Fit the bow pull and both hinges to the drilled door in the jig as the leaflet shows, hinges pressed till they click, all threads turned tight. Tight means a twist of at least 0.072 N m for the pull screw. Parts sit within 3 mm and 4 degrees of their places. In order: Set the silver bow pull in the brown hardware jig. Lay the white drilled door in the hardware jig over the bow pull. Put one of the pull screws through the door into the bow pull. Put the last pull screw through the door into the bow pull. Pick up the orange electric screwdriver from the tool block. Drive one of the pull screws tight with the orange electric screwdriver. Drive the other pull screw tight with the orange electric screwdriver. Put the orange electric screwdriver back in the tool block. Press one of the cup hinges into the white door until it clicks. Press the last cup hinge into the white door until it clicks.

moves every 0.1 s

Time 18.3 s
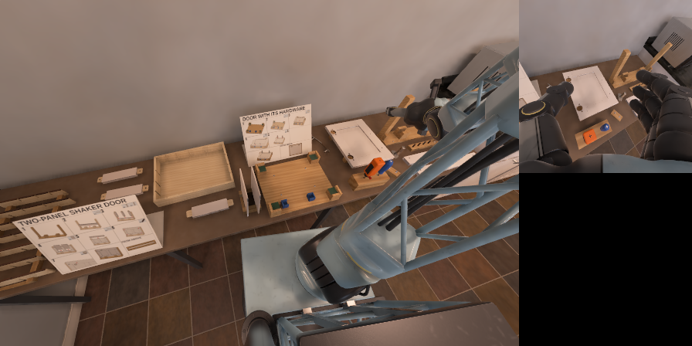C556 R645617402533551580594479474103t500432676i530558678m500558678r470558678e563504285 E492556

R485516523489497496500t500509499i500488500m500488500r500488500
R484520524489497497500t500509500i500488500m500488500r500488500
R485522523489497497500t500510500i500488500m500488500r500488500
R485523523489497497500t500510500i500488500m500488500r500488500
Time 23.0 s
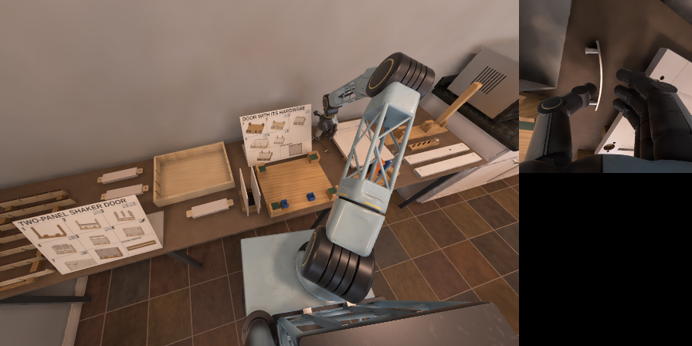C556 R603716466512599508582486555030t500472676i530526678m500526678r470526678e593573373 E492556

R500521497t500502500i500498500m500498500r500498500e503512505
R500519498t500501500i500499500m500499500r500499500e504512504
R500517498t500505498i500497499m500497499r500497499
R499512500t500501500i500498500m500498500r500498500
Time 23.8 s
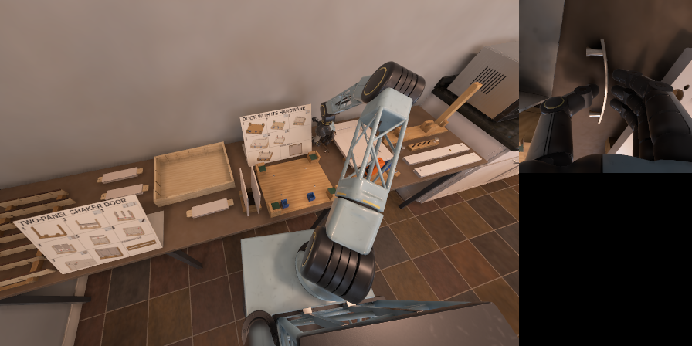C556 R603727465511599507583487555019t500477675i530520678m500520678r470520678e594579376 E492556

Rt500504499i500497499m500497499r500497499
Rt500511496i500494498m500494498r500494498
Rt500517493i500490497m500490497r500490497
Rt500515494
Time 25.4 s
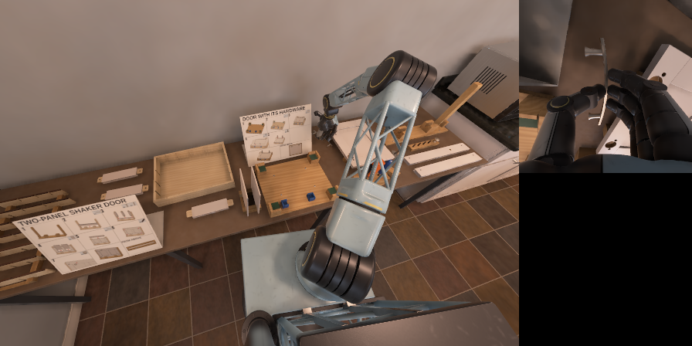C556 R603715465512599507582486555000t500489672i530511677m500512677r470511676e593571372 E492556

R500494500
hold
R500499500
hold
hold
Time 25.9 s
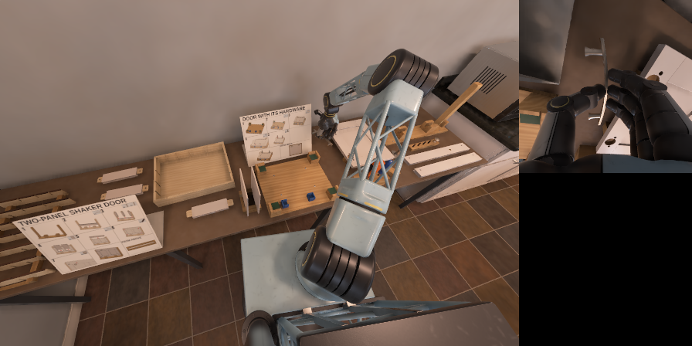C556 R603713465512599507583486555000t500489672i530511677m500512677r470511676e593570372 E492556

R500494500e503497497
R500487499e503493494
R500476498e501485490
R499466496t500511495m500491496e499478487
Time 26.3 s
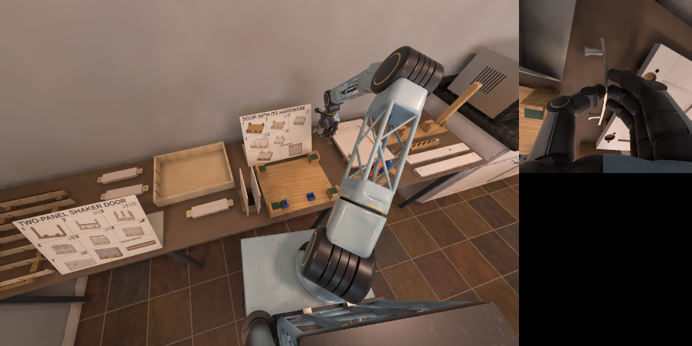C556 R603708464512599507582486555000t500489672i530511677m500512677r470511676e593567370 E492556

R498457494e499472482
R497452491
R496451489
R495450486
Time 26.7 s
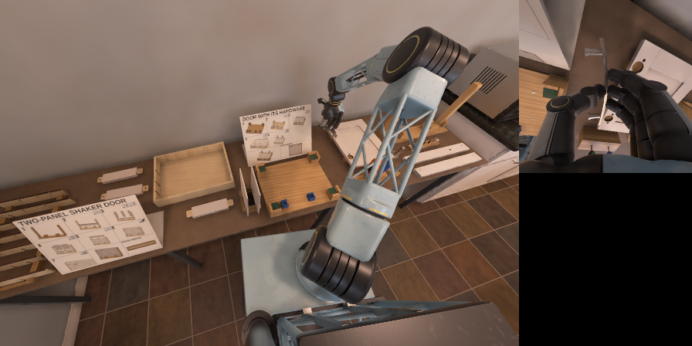C556 R602690461512599508582486555000t500489672i530511677m500512677r470511676e592554362 E492556

R495451483e497468473
R495452482
R495453480
R493454479
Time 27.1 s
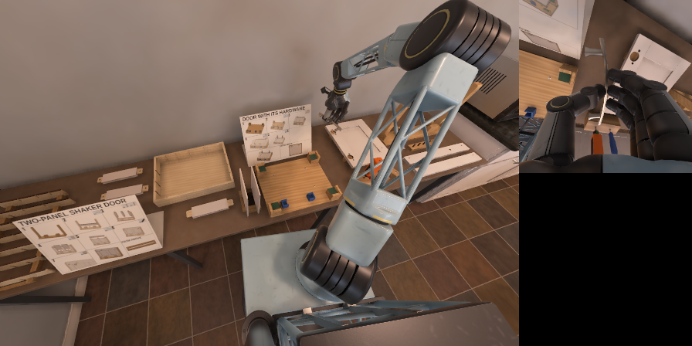C556 R599670454512599508582486555000t500489672i530511677m500512677r470511676e589541350 E492556

R493454477
R493455476e493472467
R493455475
R493456475
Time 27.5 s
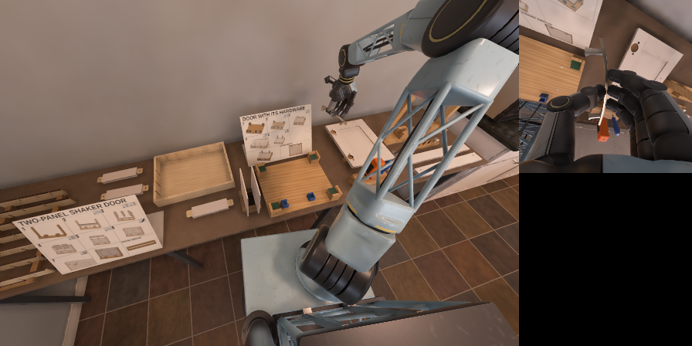C556 R597651444512599508582485555000t500489672i530511677m500512677r470511676e585528337 E492556

R493460477500499501500
R494466480
R497476486
R497485492
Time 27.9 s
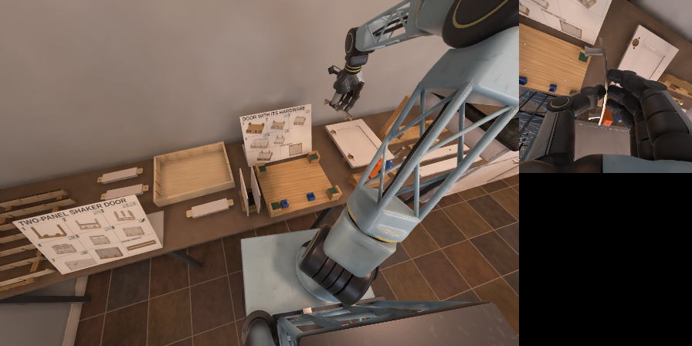C556 R594637436512599509582485555000t500489672i530511677m500512677r470511676e580520326 E492556

R498493497
R500498499499500500500
hold
R500500500
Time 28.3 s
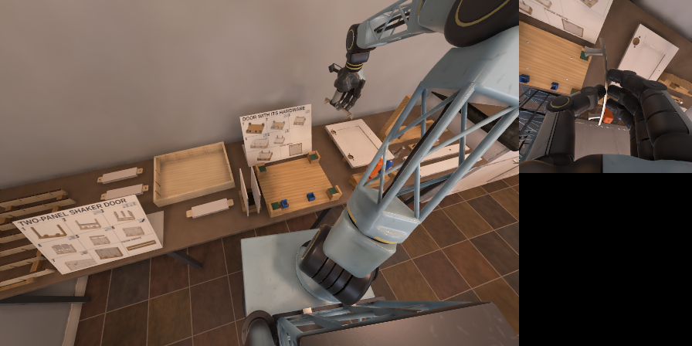C556 R594635435512599508582486556000t500489672i530511677m500512677r470511676e579519324 E492556

hold
B500500503
B500500508
B500500514
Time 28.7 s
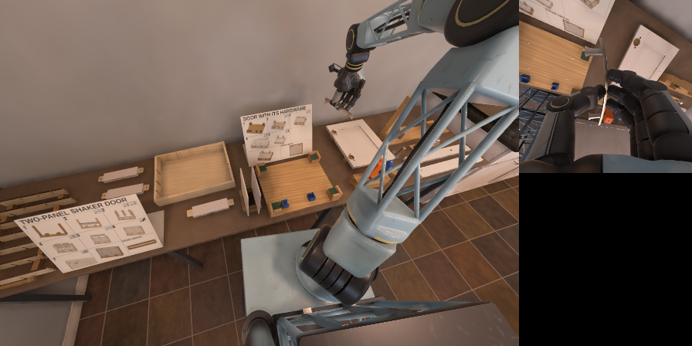C556 R594635435511599508582486556000t500489672i530511677m500512677r470511676e579519324 E492556

B500500520
B500500526
R499500500 B500500531
B500500536
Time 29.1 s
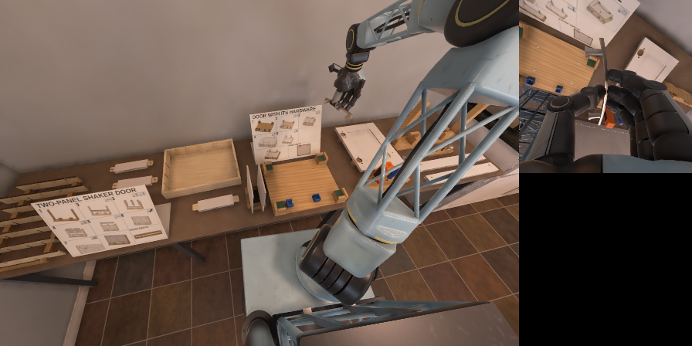C556 R594635435511599508582486556000t500489672i530511677m500512677r470511676e579519324 E492556

R499500500 B500500542
B500500547
R499499500 B500500552
R499499500 B500500557
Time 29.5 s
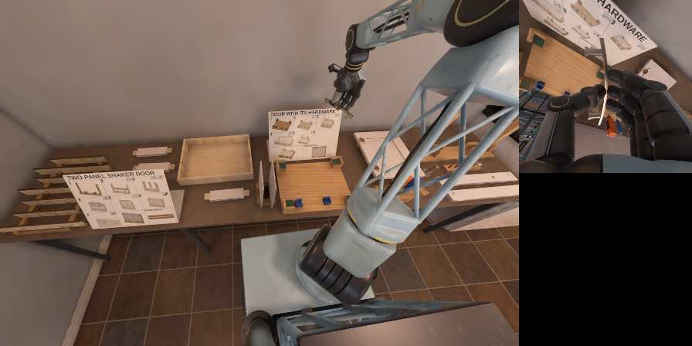C556 R593635435511599508582486556000t500489672i530511677m500512677r470511676e579519324 E492556

B500500561
R499500500 B500500565
B500500569
B500500572
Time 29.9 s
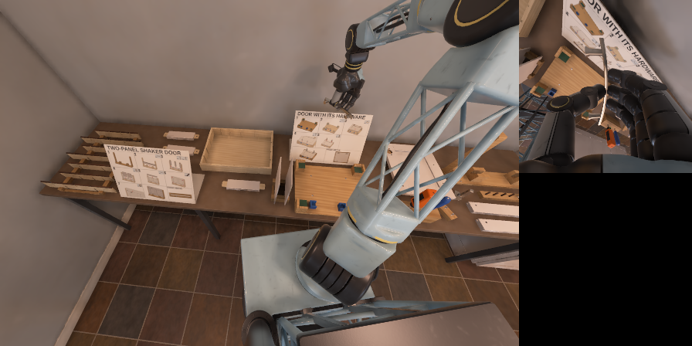C556 R593635435511599508582486556000t500489672i530511677m500512677r470511676e579519324 E492556

R499499500 B500500575
B500500577
B500500580
B500500582
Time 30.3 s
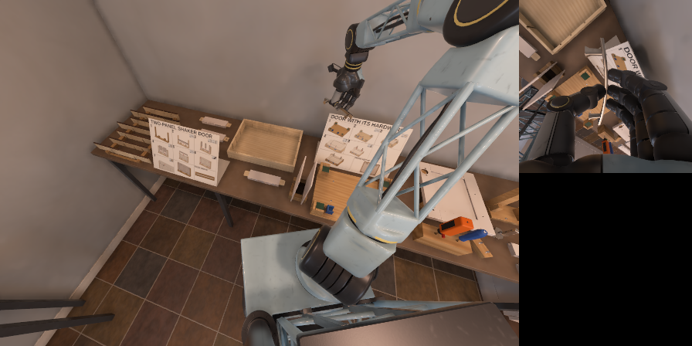C556 R593635435511599508582486556000t500489672i530511677m500512677r470511676e579519325 E492556

B500500584
B500500584
B500500585
B500500585
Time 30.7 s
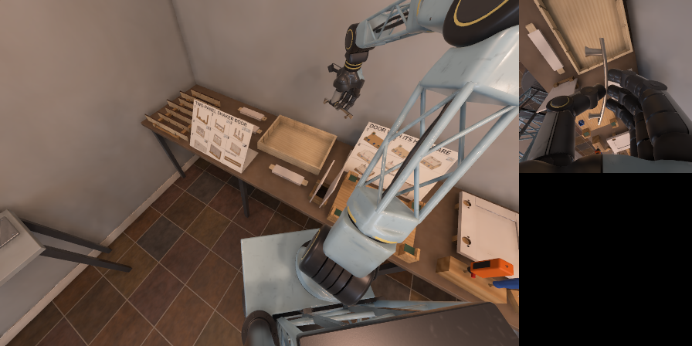C556 R593635435512599508582486556000t500489672i530511677m500512677r470511676e579519325 E492556

B500500585
B500500584
B500500584
B500500582
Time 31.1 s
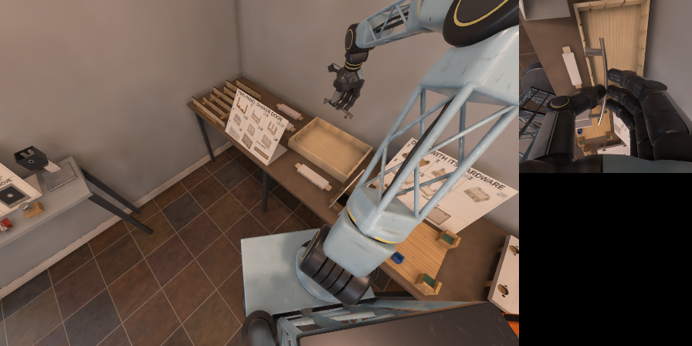C556 R593635435512599508582486556000t500489672i530511677m500512677r470511676e577519326 E492556

B500500580
B500500578
B500500576
B500500572
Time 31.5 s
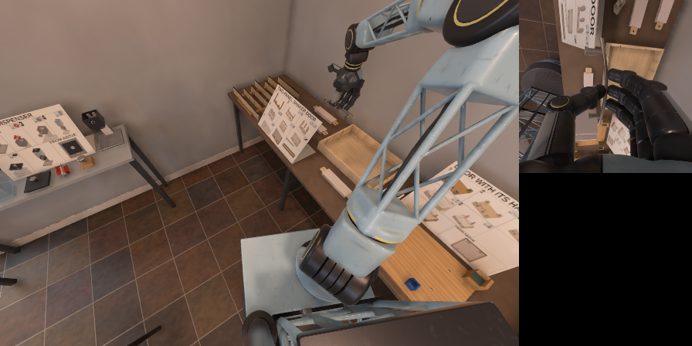C556 R593635435512599508582486556000t500489672i530511677m500512677r470511676e579519325 E492556

B500500569
B500500565
B500500561
B500500557
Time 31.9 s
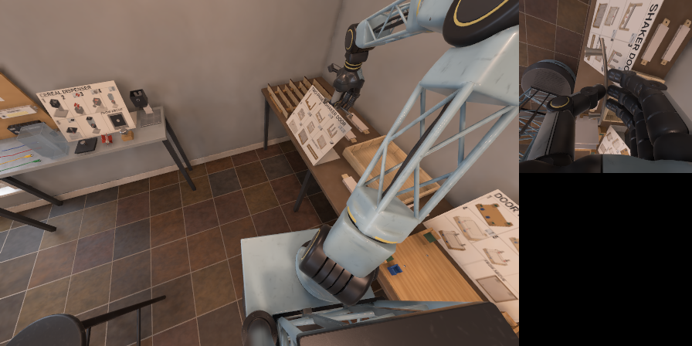C556 R593635435512599508582486556000t500489672i530511677m500512677r470511676e579519325 E492556

R501500499 B500500553
B500500548
B500500543
B500500537
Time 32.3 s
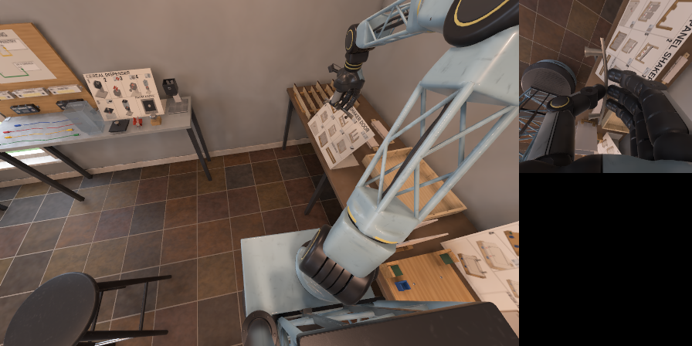C556 R593635435512599508582486556000t500489672i530511677m500512677r470511676e579519324 E492556

Rt500511496m500490496r500495499 B500500532
R501499500 B500500526
B500500520
Ri500493498m500489496r500493498 B500500514
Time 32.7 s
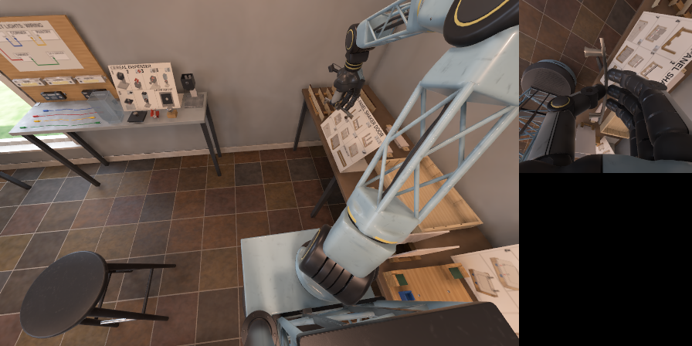C556 R593635435512599508582486556000t500489673i530511677m500512677r470511677e579519324 E492556

R501500499 B500500509
hold
Rt500512495i500492497m500488495 B496500498
B490500493
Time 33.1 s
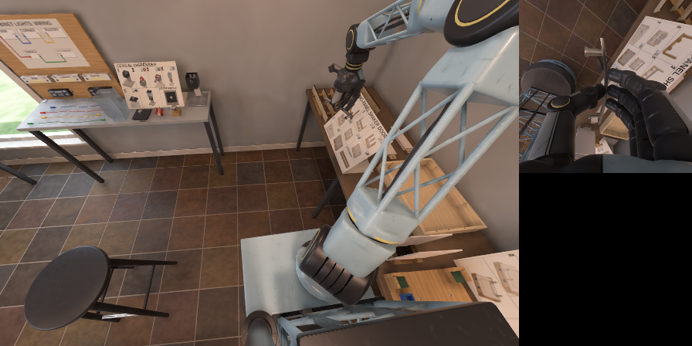C556 R594636435512599508582486556000t500489673i530510677m500512677r470511677e579519324 E492556

B483500489
B477500484
B471501480
R501499499 B465501476
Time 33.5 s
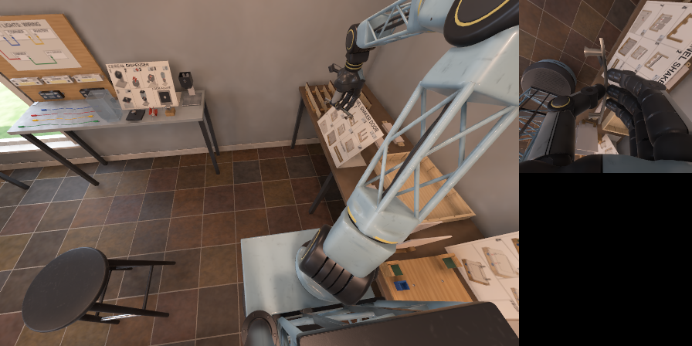C556 R594635435512599508582486556000t500489673i530510677m500512677r470511677e579519324 E492556

R502499499 B459501474
B453501471
B448502467
B444502463
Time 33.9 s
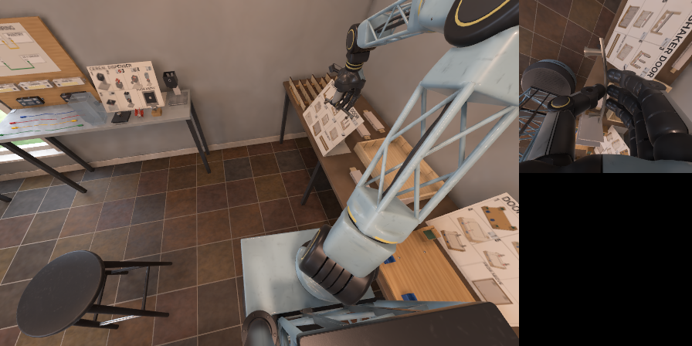C556 R594635435512599508582486556000t500489673i530510677m500512677r470511677e579519324 E492556

B440502461
B435502459
R500499499 B432503456
B429503454
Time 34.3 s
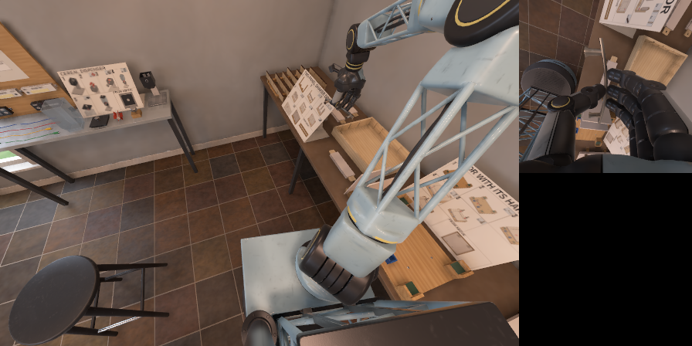C556 R594635435512599508582486556000t500489673i530510677m500512677r470511677e579519324 E492556

B427503453
B425503453
R500499499 B424504451
B423504450
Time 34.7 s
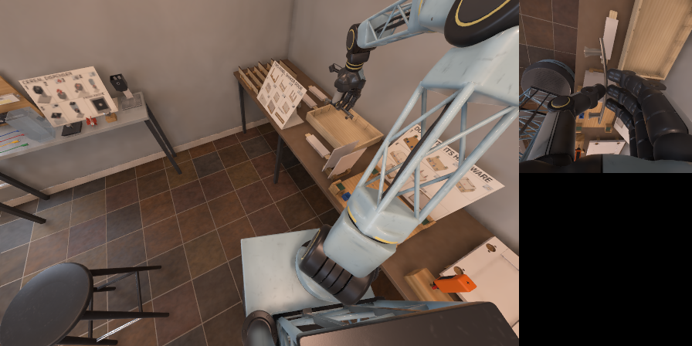C556 R594635435511599508582486556000t500489673i530510677m500512677r470511677e579519324 E492556

B422504451
B423503452
B424503452
B426504452
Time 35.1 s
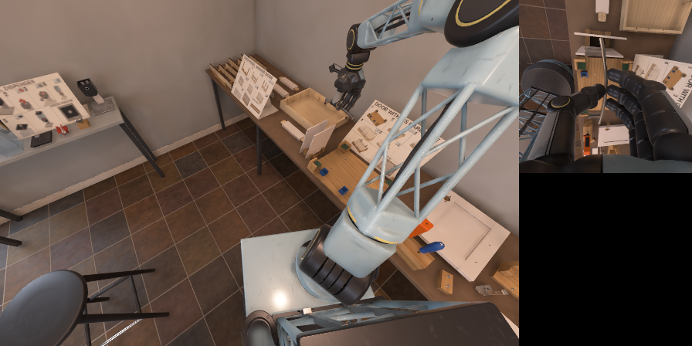C556 R594635435511599508582486556000t500489673i530510677m500512677r470511677e581519320 E492556

B428504453
B430503456
B433503459
B437503460
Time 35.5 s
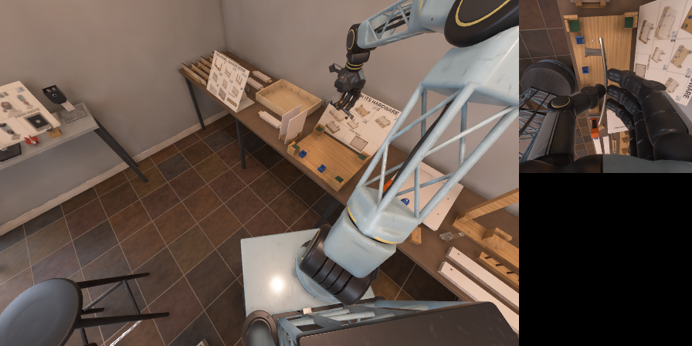C556 R594635435511599508582486556000t500489673i530510677m500512677r470511677e579519324 E492556

B442502463
B446502467
B451502469
R500500500 B456502472
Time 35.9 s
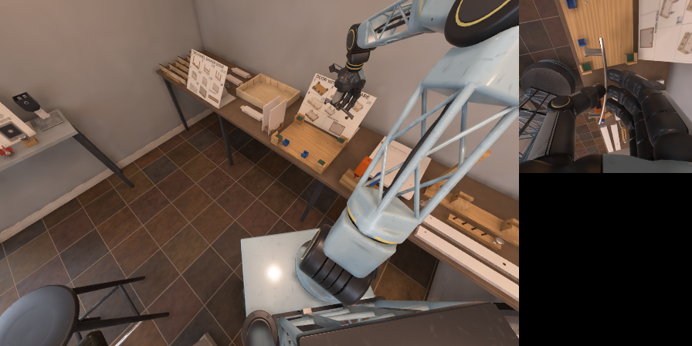C556 R594635435511599508582486556000t500489673i530510677m500512677r470511677e580519324 E492556

B462501476
Rt500513494i500493497m500489495r500492497 B467501480
B474501484
R499500501 B480501488
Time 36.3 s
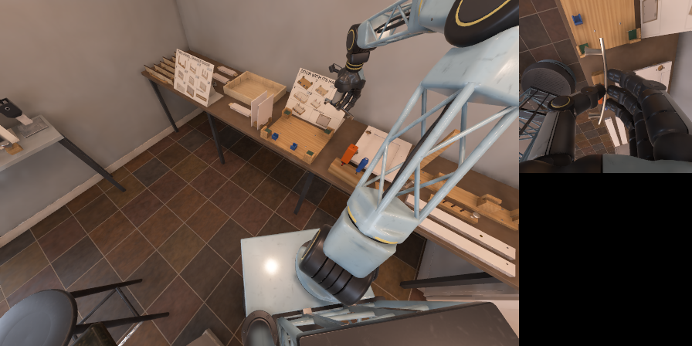C556 R594635435511599508582486556000t500489673i530510677m500512677r470510677e579519325 E492556

B487501492
R498500501 B493501495
hold
hold
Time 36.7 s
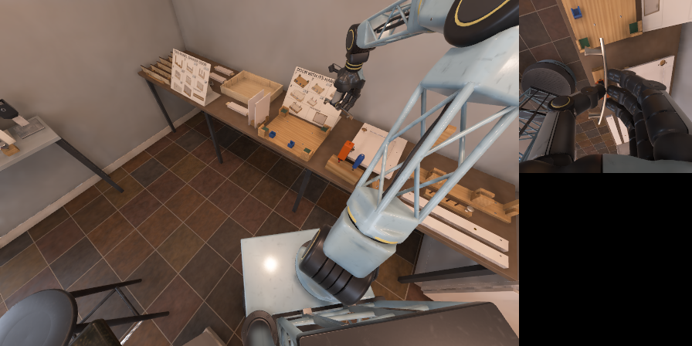C556 R593635435511599508582486556000t500489673i530510677m500512677r470510677e579519324 E492556

hold
hold
hold
hold
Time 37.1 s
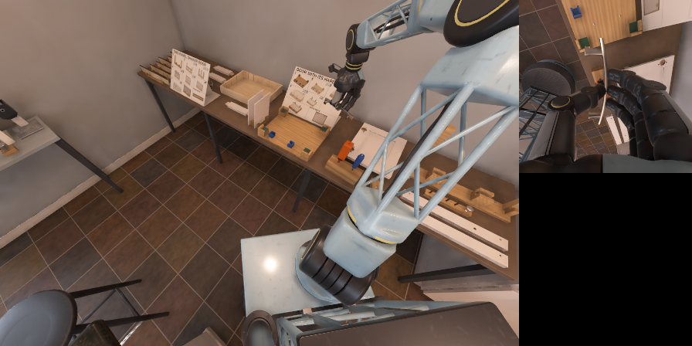C556 R594635435511599508582486556000t500489673i530510677m500512677r470510677e579519324 E492556

hold
B500500500
R500499500500498499500
R500497501499496498500
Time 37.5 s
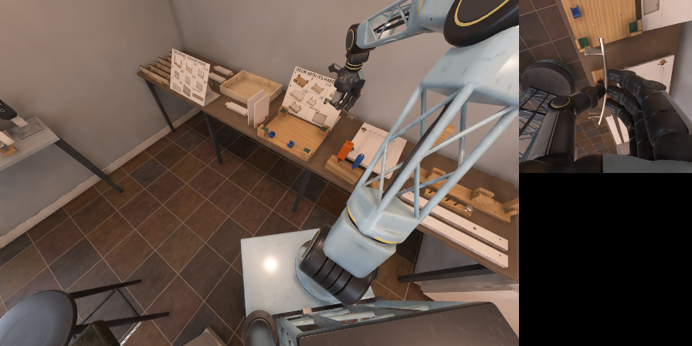C556 R594635435512599508581486556000t500489673i530510677m500512677r470510677e579519324 E492556

R499496502498492497500
R500496503498488495500
R500498504497485493500
R500499505497483492500
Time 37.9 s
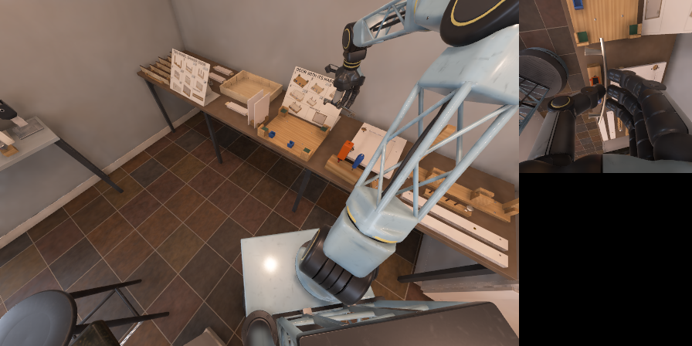C556 R594634436517598507570483569000t500489673i530510677m500512677r470510677e578519326 E492556

R499502507496482492500
R499504508496482492500
R498506509496482493500
R498507509496481493500
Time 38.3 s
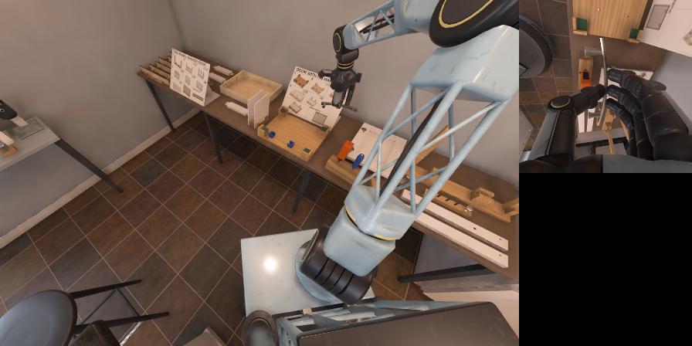C556 R594636440526596507548481586000t500489673i530510677m500512677r470510677e577521329 E492556

R497508509496481492500e502506510
R497509510496482492500
R496509511496482493500
R495509511496482493500
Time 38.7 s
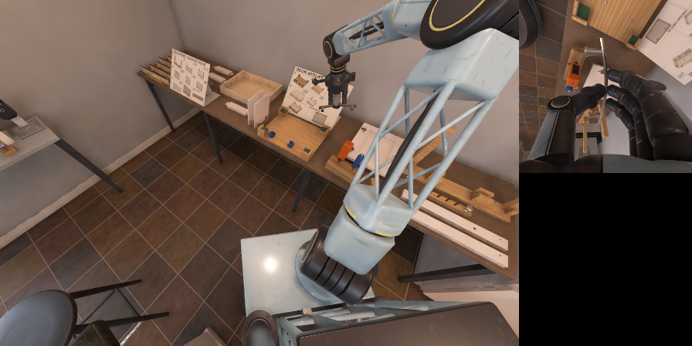C556 R593639444533594509521483596000t500489673i530510677m500512677r470510677e578524334 E492556

R493510510496482492500
R493511510495482492500
R492511511495482493500
R492512512495482493500
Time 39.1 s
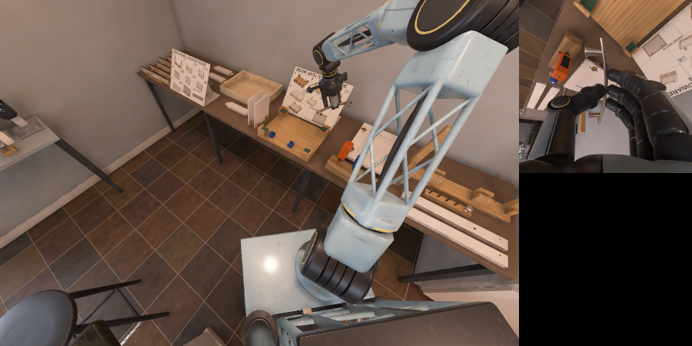C556 R590644448540591512494489599000t500489673i530510677m500512677r470510677e577527339 E492556

R491512511495482492500
R489512511495482492500
R488513511495482493500e499509512
R488513511495482493500e500510513
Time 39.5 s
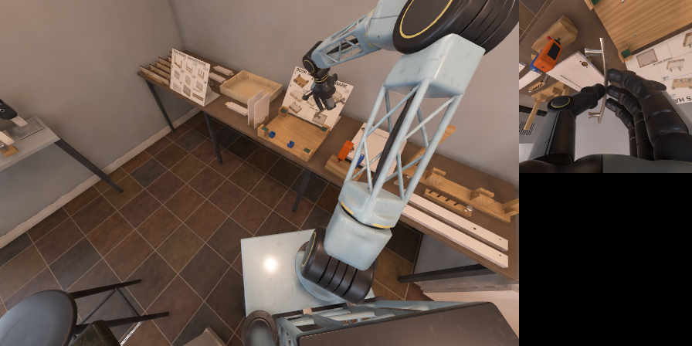C556 R586649453546587517468499595000t500489673i530510677m500512677r470510677e575530344 E492556

R488513511494482493500
R486514511494482492500
R485514510495482492500
R484515509495482493500
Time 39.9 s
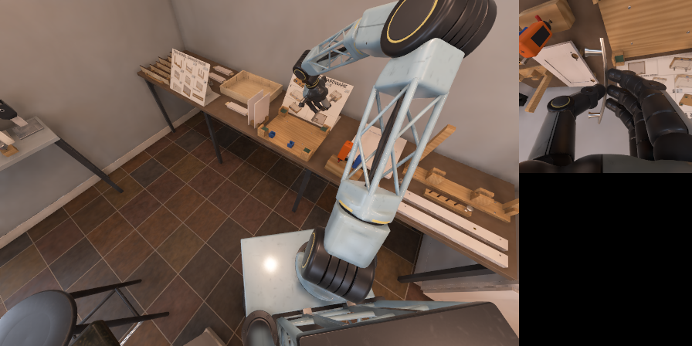C556 R581655458550584522445511583000t500489673i530510677m500512677r470510677e574534350 E492556

R484514509494482493500
R483515510494482493500
R482516510494483492500t500514494i500494498
R481516508494483492500
